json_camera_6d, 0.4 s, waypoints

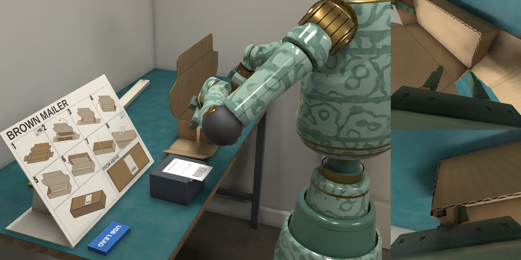R 129 -135 1819, -47 70 54, -34 42 -84, 9. L 0 -42 1470, -28 30 91, -27 89 -38, 59. Base. Camera 688, 1 -90 -43
{"right": {"position": [0.129, -0.135, 1.819], "rotation": [0.813, 0.581, -0.045, -0.345, 0.417, -0.841], "gripper": 0.009}, "left": {"position": [0.000, -0.042, 1.470], "rotation": [0.922, 0.350, 0.165, -0.268, 0.886, -0.379], "gripper": 0.059}, "base": [0.000, 0.000, 0.000]}

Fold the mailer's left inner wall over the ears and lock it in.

{"right": {"position": [0.128, -0.131, 1.821], "rotation": [0.807, 0.590, -0.035, -0.347, 0.426, -0.835], "gripper": 0.007}, "left": {"position": [0.005, -0.026, 1.494], "rotation": [0.852, 0.521, 0.044, -0.338, 0.614, -0.713], "gripper": 0.049}, "base": [0.000, 0.000, 0.000]}
